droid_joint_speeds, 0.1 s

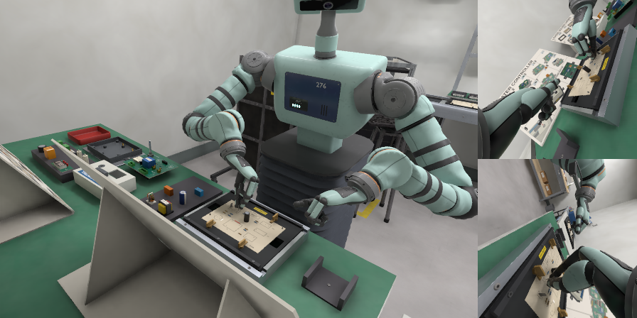R joints 57 26 -43 106 65 -71 -3, 513 58 51, 44 12 -89, 6 98 17, 0, tips 13 34 105, 14 44 105, 5 37 56. L joints 13 46 -2 133 56 -70 27, 490 244 65, 42 -6 -91, -80 45 -39, 0, tips 54 -81 67, 19 -43 63, 4 -43 66. Torso joints 176. Camera 972 413 448, -70 -56 -43, -65 76 7

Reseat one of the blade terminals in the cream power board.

[-0.03, 0.02, 0.00, 0.02, -0.01, 0.02, -0.02, 1.00, 0.000, 0.000, 0.000, 0.000, 0.000, 0.000, 0.000, 0.000, 0.000, 0.00, 0.00, 0.00, 0.00, 0.00, 0.00, 0.00, 1.00, 0.000, 0.000, 0.000, 0.000, 0.000, 0.000, 0.000, 0.000, 0.000, 0.000]
